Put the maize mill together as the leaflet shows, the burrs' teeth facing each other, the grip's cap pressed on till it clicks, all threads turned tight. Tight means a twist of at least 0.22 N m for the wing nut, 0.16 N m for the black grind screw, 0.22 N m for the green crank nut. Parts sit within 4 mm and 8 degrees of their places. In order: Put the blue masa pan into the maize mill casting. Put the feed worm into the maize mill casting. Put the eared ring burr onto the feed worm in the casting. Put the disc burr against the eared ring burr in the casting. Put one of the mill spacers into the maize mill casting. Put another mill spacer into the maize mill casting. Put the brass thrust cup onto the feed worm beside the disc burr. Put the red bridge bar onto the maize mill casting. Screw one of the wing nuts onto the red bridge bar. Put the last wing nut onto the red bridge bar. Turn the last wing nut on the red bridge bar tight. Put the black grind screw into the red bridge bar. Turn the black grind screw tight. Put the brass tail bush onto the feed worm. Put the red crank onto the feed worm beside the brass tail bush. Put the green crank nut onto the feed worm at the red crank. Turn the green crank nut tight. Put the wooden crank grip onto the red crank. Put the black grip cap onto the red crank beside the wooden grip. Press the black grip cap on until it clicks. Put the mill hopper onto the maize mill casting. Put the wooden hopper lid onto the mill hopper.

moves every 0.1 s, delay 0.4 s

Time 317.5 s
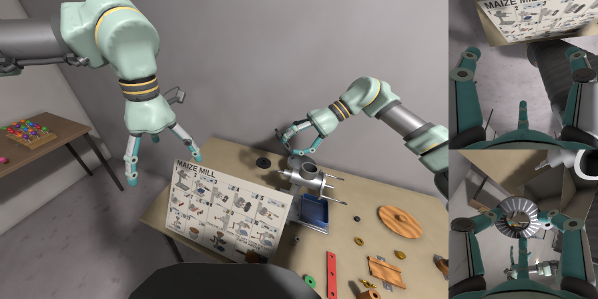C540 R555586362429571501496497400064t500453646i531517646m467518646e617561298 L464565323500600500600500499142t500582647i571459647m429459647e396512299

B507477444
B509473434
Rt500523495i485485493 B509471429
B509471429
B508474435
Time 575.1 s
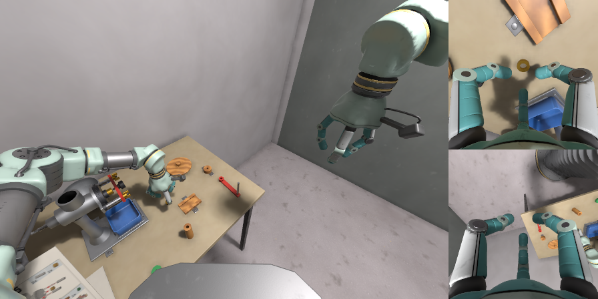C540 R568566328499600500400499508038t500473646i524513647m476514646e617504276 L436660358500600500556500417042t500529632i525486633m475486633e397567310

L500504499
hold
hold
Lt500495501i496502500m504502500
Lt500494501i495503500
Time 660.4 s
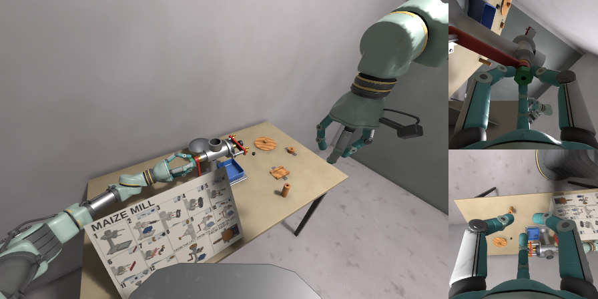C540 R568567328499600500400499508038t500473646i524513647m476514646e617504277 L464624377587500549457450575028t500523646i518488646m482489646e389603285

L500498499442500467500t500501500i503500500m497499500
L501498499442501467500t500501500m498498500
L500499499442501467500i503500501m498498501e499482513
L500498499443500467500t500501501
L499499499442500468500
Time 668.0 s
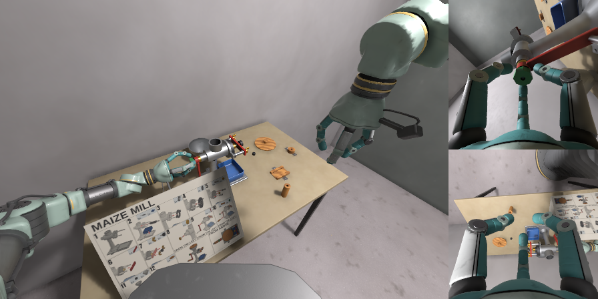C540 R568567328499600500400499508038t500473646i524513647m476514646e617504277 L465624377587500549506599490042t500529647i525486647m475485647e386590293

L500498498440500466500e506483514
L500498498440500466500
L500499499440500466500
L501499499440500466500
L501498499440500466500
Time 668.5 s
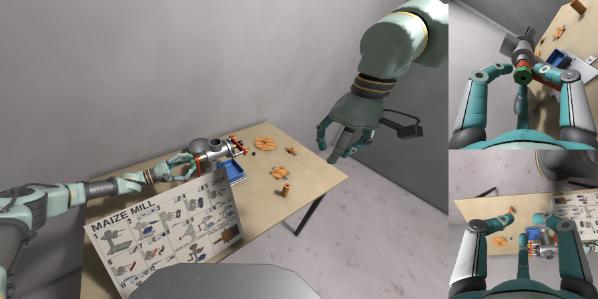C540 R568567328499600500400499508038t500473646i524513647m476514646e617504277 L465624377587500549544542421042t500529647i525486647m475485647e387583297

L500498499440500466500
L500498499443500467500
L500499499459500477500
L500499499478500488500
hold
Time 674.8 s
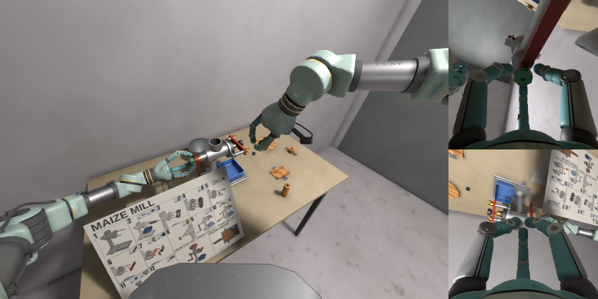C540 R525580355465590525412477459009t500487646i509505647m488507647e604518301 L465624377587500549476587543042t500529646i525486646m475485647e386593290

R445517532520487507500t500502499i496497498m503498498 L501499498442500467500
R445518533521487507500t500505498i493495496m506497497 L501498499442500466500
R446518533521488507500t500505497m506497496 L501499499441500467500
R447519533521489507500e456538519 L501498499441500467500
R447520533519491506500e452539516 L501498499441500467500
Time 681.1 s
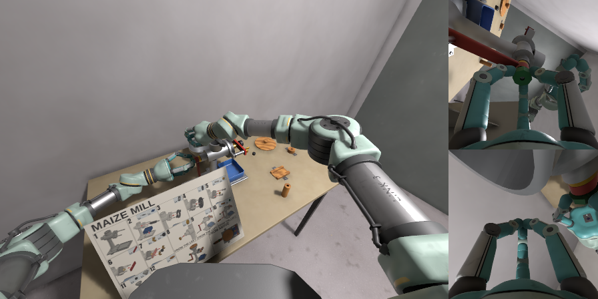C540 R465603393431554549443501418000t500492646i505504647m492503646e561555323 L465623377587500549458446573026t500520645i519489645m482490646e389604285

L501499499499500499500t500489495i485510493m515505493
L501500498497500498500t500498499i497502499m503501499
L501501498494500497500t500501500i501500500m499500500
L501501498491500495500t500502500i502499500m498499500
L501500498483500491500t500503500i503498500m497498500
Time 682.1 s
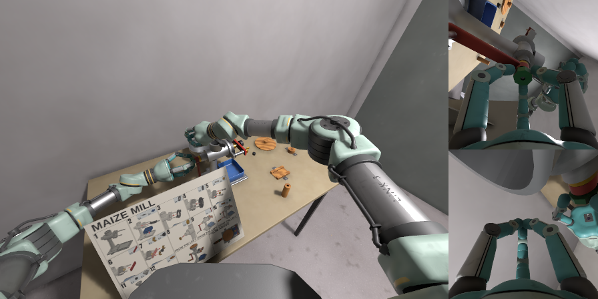C540 R465603393431554549443501418000t500492646i505504647m492503646e561555323 L465624377587500549455456578032t500524646i522488646m480488646e389603285

L501498498440500466500
L501498498440500466500
L501498498439500466500
L501498499439500466500e501481514
L501498499440501466500i501499500
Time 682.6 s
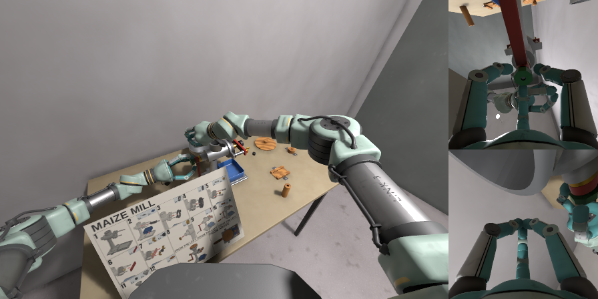C540 R465603393431554549443501418000t500492646i505504647m492503646e561555323 L465624377587500549456542579041t500529646i524486646m475485646e388598288

L501498499440500466500
Ri496498498 L501499499447500470500
L501498499465500480500
Ri496498497
hold
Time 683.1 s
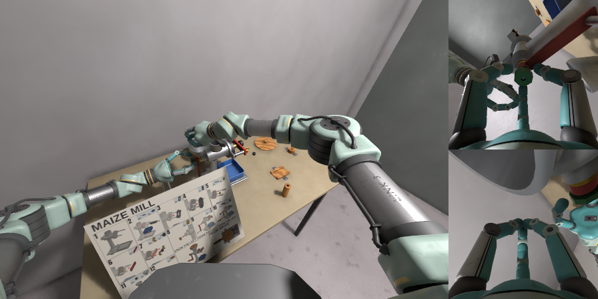C540 R465603393431554549443501418000t500492646i505504647m492503646e561555323 L466624377587500549494599510041t500529646i524486646m475485646e386591291

hold
Rm504498498
hold
Le503495506
Le504490509
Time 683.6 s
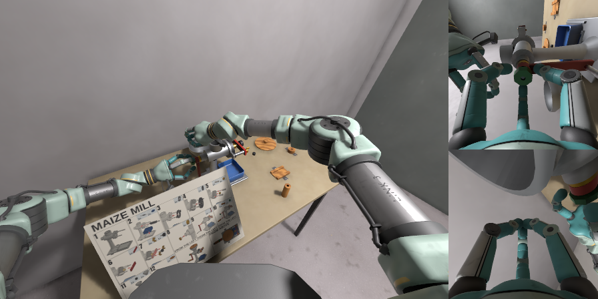C540 R465603393431554549443501418000t500492646i506504647m493503646e561555323 L465624377587500549521590463042t500529646i525485646m475485646e387587294

Le505485512
Le507483514
Le508483515
Le509483515
R501499497 Le510483515
Le510485514
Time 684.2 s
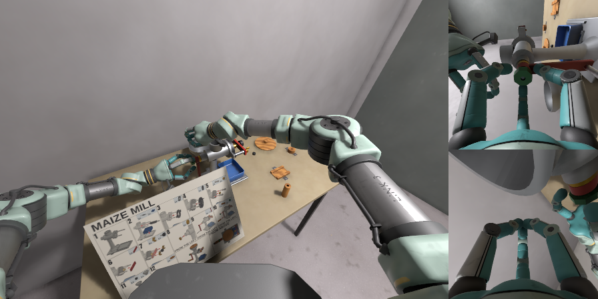C540 R465603393431554549443501418000t500492646i506504646m493503646e561554323 L465624377587500549521590463042t500529646i525485646m475485646e387584295

hold
hold
hold
hold
Ri495497498 L502498498502500501500t500494500i495503500m505503500
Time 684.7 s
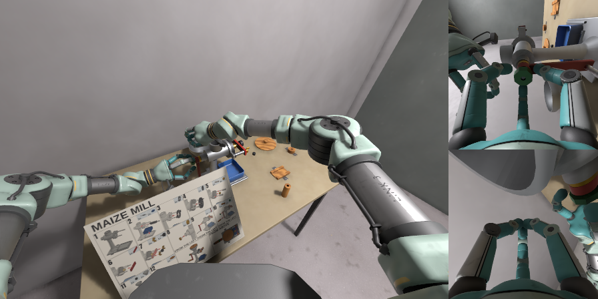C540 R465603393431554549443501418000t500492646i506504646m493503646e561555323 L465624377587500549521591463042t500529646i525485646m475485646e389577301

L502498498504500502500t500497500i498501500m501501500
L501499498507500504500t500494498i492505497m508505497
L501499499512500507500t500498500i499501500m502501500
L501499499527500516500t500497501i498502501m503502501
L501498499543500525500t500502501i502499501m498499501
Rm505498498 L501498498555500531500t500493497i491505496m509506496e498513493
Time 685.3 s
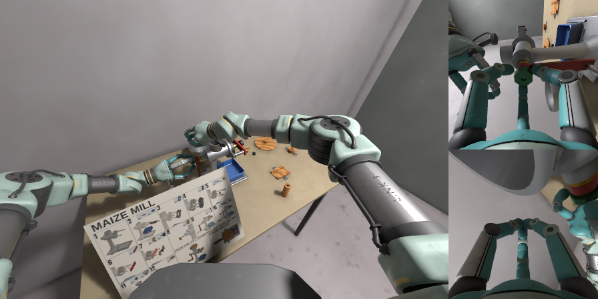C540 R465603393431554549443501418000t500492646i506504647m493503646e561554323 L466623377587499549520592466036t500525646i523487646m477487646e390576301

L501498498559500533500t500486493i481511490m520511489
L501498498560500534500t500479489i474515484m527515483
L500499499561499534500i477515485
L500499499561499534500
L500499498561500534500m524513485e501515493
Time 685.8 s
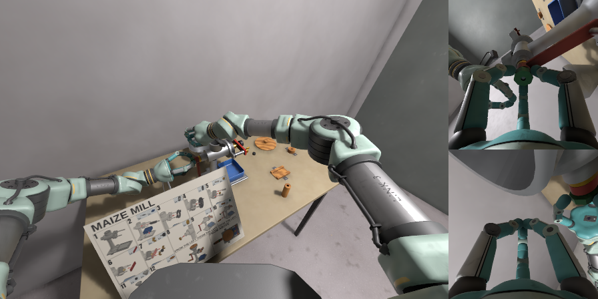C540 R465603393431554549443501418000t500492646i506504647m493503647e561554323 L466623377587500549491598516029t500522646i519488645m480489646e388579299

L500498498561500535500
L500498499561500535500
Rt500504498 L500498498561499534500
L500498498561499534500
L500498498561499534500e503515494
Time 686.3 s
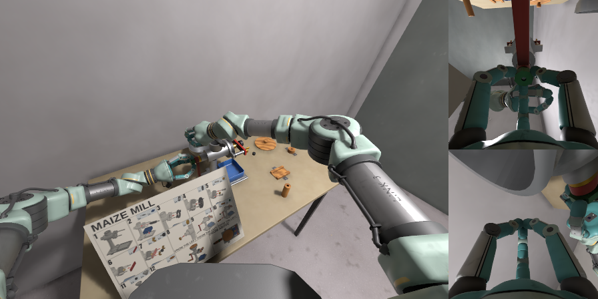C540 R465603393431554549443501418000t500492646i506504647m493503647e561555323 L466624377587500549455536581026t500521645i517489645m482490645e387586295

L500498498557500532500
L500498498541500523500i479516485
hold
hold
hold
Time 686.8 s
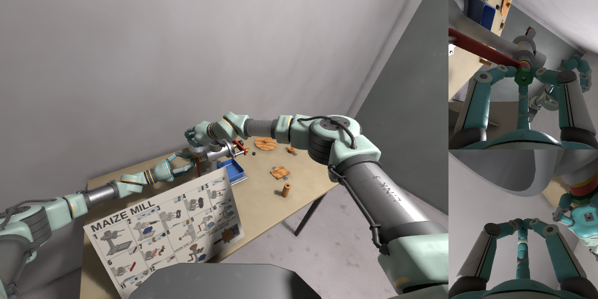C540 R465603393431554549443501418000t500492646i506504647m493503647e561554323 L466624377587500549461439569026t500521645i517489645m482490645e387593290

L500497498500500500500
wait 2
L500498498498500498500t500490496i488508494m512508494
L500497498495500497500t500501500i499500500m500501500
L500498498492500495500t500502500i501499500m499499500
L500497498487500493500t500502500i502499500m498499500
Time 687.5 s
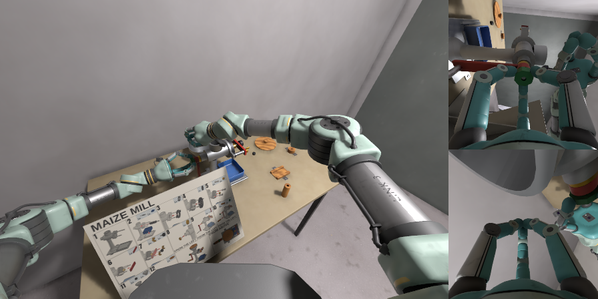C540 R465603393431554549443501418000t500492646i506504647m493503647e561554323 L466624377587500549472417549026t500521645i518489645m482490645e387595289

Rm504497497 L501498498474500485500t500502500i502499500m498499500
L502498499459500477500
L502498499448500470500i501499500
Rt500504499 L502498499443500468500
L501498499442500467500t500501500i502499500m498499500
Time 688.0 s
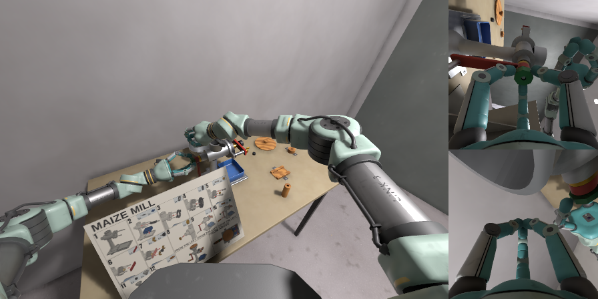C540 R465603393431554549443501418000t500492646i506504647m493503647e561554323 L465624377587500549467425557031t500524645i520488645m480488646e387594290

L501498498442500467500t500502501i503499501m497499501e504483514
Rt500504498 L501498498442500467500t500503501i503499501
L501498499442501468500i502499501m498499501
L501498499442501468500m498499500
L501498499442500468500i501499500
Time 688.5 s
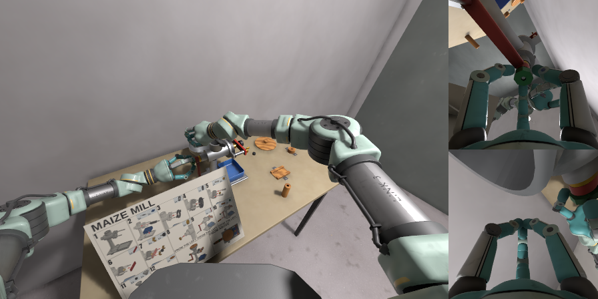C540 R465603393431554549443501418000t500492647i506504647m492503646e561554323 L466624377587500549451503587035t500526645i522487645m478487646e386589292

L501498499442500467500t500501500
L502498498443500467500e508486513
Ri496498497 L501498498443500467500
L501498499442500468500
Rt500503498 L501499499442500468500
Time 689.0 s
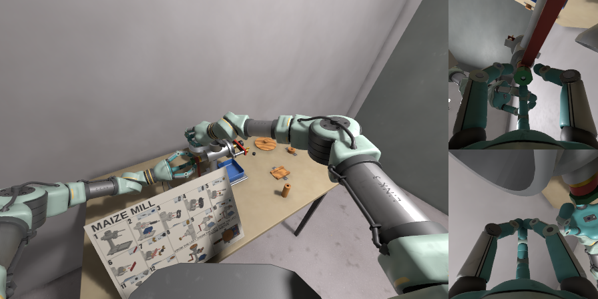C540 R465603393431554549443501418000t500492647i506504647m492503646e561555323 L465624377587500549473584547041t500528646i524486646m475486646e387583297

L501499499442500467500
Rm505497498 L501499498442500467500
L501498499442500467500e505498504
L501498499442500468500e503501502
L501498499443500467500e503503501
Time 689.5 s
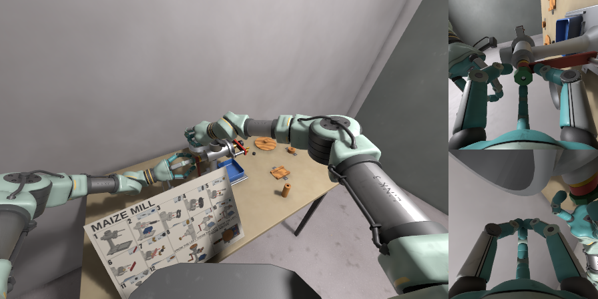C540 R465603393431554549443501418000t500492646i506504647m493503646e561554323 L465624377587500549519592465042t500529646i525486646m475486646e389576301

Ri495497498 L501498498443500467500e503502502
L501499498442500467500e504502503
L501498499442500467500e504501503
L501498499442500467500e504501503
L502498499442500467500
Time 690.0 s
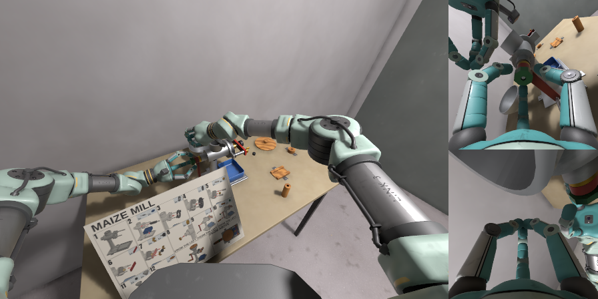C540 R465603393431554549443501418000t500492646i506504647m493503647e561555323 L465624377587500549548518414042t500529646i525486646m475486646e390574302

L501498498445500469500
L501498499461500478500
hold
L502498499493500496500
hold
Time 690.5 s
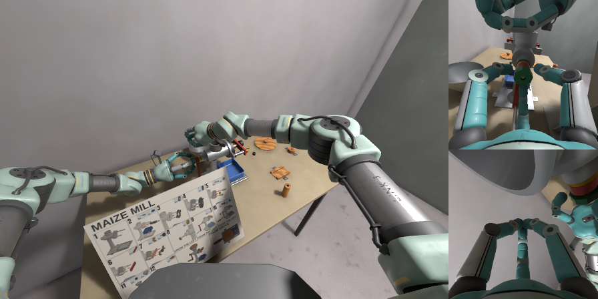C540 R465603393431554549443501418000t500492646i506504647m493503647e561554323 L466624377587500549534429439042t500529646i525486646m475486646e391574303

L501498498
L501499498
hold
Rt500504498
hold
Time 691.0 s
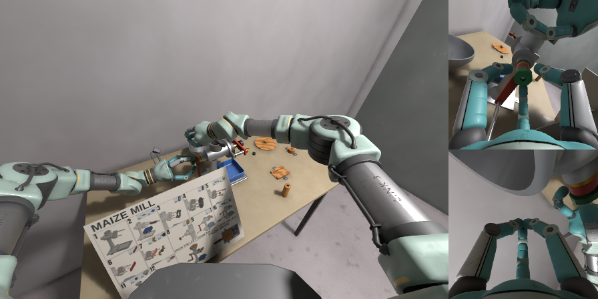C540 R465603393431554549443501418000t500492646i506504647m493503647e561554323 L466623377587500549522411460042t500529646i525486646m475486646e392572304

hold
hold
L501499498e509495508
Le513491512
Le516487514
Le516488513
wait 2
L500498499
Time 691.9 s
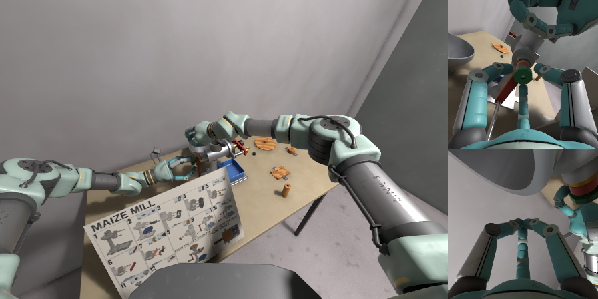C540 R465603393431554549443501418000t500492646i506504647m493503647e561554323 L466624377587500549522411460042t500529646i525486646m475486646e393571306

hold
hold
hold
L501498499502500502500t500496500i496502500m504502500
L501498499504500503500t500495500
L501498498508500504500t500494498i492504497m508505497e497507496
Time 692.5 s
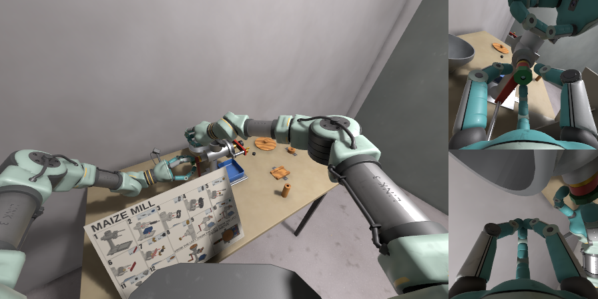C540 R465603393431554549443501418000t500492646i506504647m493503647e561555323 L465624377587500549522411460042t500529646i525486646m475486646e397567309

L502499498512500507500t500498500i498501500m502501500e493514493
L502499498525500514500t500496501i497502501m503502501e486524485
L501499498539500522500t500497499i496503499m504502499e484529481
L500498499550500528500t500489495i485509493m515508493
L500498499554500531500t500485492i480513487m520511488
L500498499554500531500t500484492i478515486m522511487
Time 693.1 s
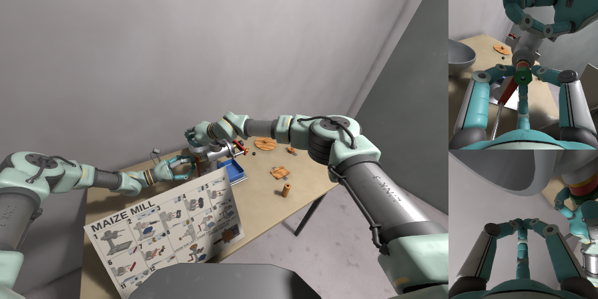C540 R465603393431554549443501418000t500492646i506504647m493503647e561555323 L465624377587500549526416453031t500524646i520488645m480489645e395569307

L500498498554500531500t500483491i476516484m524512485
L500498498555500531500t500482490i476517483m525512484
L500498497555500531500t500482491
Rt500505498 L500498497555500531500
L500498497555500531500
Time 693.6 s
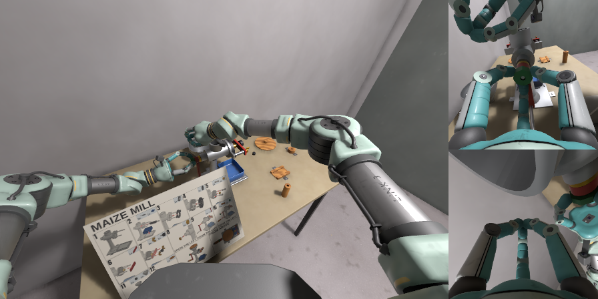C540 R465603393431554549443501418000t500492646i506504647m493503647e561554323 L466624377587500549548476415026t500521645i518488645m481491645e389577300

L500498497555500531500
L500498497555500531500i476518483m526511484
L500498497554500531500
Rt500504498 L500499497554500531500
L500499497555500531500i477519483m526510484
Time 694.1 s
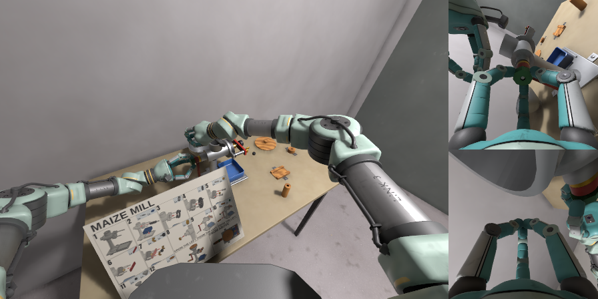C540 R465603393431554549443501418000t500492646i506504647m493503647e561554323 L466624377587500549538563432026t500521645i518487645m482491645e387584296

L500499497555501531500e504513496
L500499497555500531500
L500500497554500531500i478520483m527509484
L500500497548500527500
L500500497541500523500
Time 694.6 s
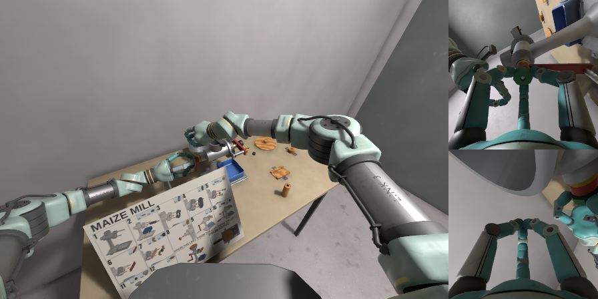C540 R465603393431554549443501418000t500492646i506504647m493503647e561554323 L466623377587500549499600502026t500521645i517487645m481491645e386590292

L499500497535500520500i479521484
L499500498533500519500
L500500497533500519500
L500500497533500519500i480522484
L500500497533500519500
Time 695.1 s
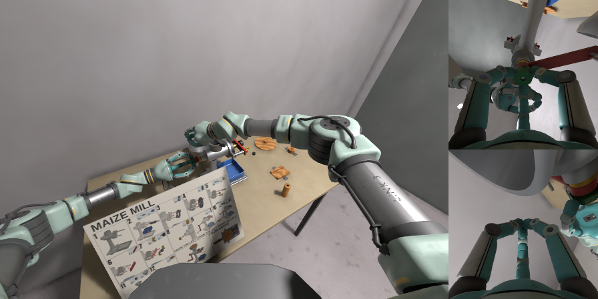C540 R465603393431554549443501418000t500492646i506504647m493503647e561554323 L466623377587500549463565566026t500521645i517487645m481491645e387596289

L499499498531500518500
L499499498526500515500i481523484
L499499498519500511500
L499499498514500508500
L499499498512500507500
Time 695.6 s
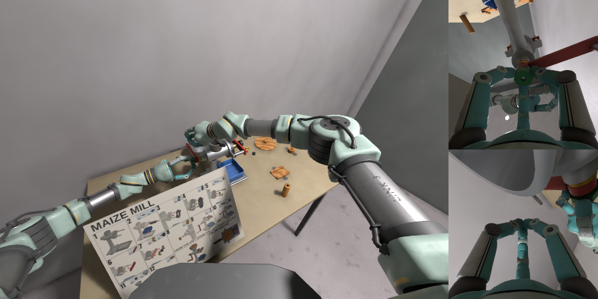C540 R465603393431554549443501418000t500492646i506504647m493503647e561554323 L466623377587500549451515586026t500521645i516487645m482490645e388600287

L499499498511500507500
L499499498512500507500i482524484m527509485e502499503
L499499498518500510500
L499499498525500514500
L499499498530500518500
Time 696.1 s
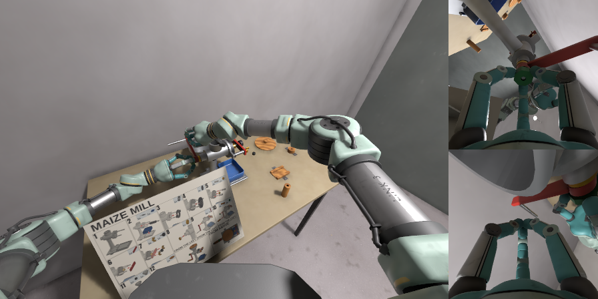C540 R464603393431554549443501418000t500492646i506504647m493503647e561554323 L465623377587499549451482585026t500521645i516487645m482490645e388602285

L499499498532500519500
L499499498532500519500i482524484m525511485
L499499498533500519500
L499499498533500519500
Rt500504499 L499498498532501518500
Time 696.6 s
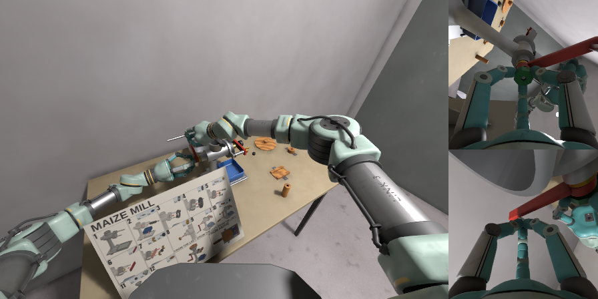C540 R465603393431554549443501418000t500492646i506504647m493503647e561555323 L466624377587499549456452576025t500521645i517488645m483489645e389603285

Rt500511494i486492490m515492490 L500498498523501513500
Rt500519488i476486480m524486481 Li485526484m526507486
Rt500522485i472484475m528484476
R500499497i474485476 L500498498498500499500i486528484m526506486
R500499497t500520486m527485477 L500498499497500498500
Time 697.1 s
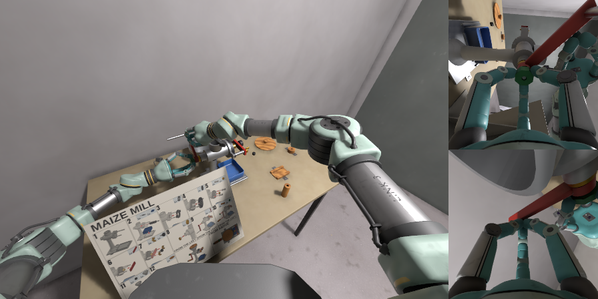C540 R465603393431554549443501418000t500493646i506504647m493503647e561554323 L465624377587500550475414544025t500523645i515487645m482492645e391607283

Rt500519486i475485477m526485477
Ri475486477 Lt499479490i487528484m526505486
Rt500518486m525486477
Rt500512491i483490485m518490485 L500498499503500502500
Rt500506496i490494493m511495493 L500498499508500505500t499479489i487529483
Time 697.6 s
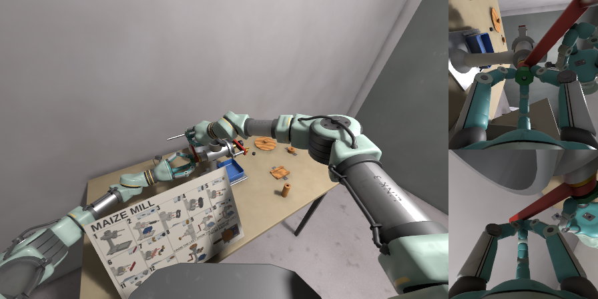C540 R465603393431554549443501418000t500495645i504504646m494503646e561554323 L465624377587500549479410537026t500523646i515487645m482492645e391607283

Rt500499500i499499499m502499499 L500498498510500506500
Rt500495502i505502502m497502502
Rt500495502
Rt500495502
Rt500496502m500500501
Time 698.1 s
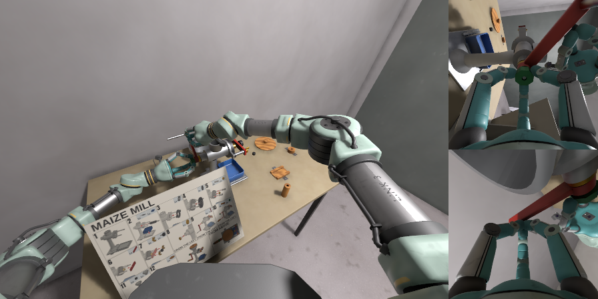C540 R465603393431554549443501418000t500494644i504505645m493503645e561554323 L465624377587500549479409536025t500523646i515487645m482491645e391608283

Rt500497502i501499501m502499500
Rt500496502i503500501m501500500
Rt500502498i494495495m509495493 Lt499479489i488529484
R503498497t500511493i483488486m520489485
R511492491t500517488i476484478m526485477 L500498498496501498500
R521484483t500516490i477486480m525486479 L500498499491500495500
R534476472498500497500t500515491i477486482 L500497499483500490500t499478489m524506487
R541471464496500494500m524486480 L500498499477500487500t499477488m521509487
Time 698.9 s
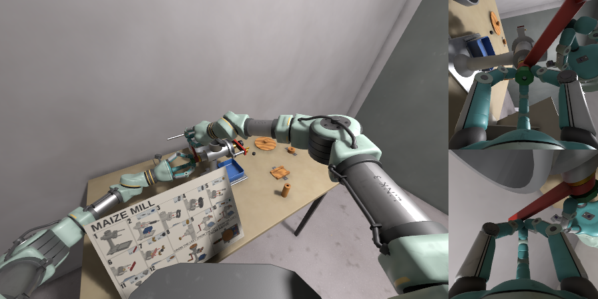C540 R465603393431554549443501418001t500493644i507506646m492504646e561554323 L465624377587500550482406531026t500523646i515488645m482491645e392608283

R532478470495500493500 L499498500480500489500t499477489i482523484m517511489
R518489482t500516491i477485481m525486480 L499499501487500493500t499478489m514513490
Lt499479489i479520484
Rt500515491i478487482m524487481 L498500501t499478489m512514490
Rt500509495i485491489m517491488 Lt499478489i479519484m512514490
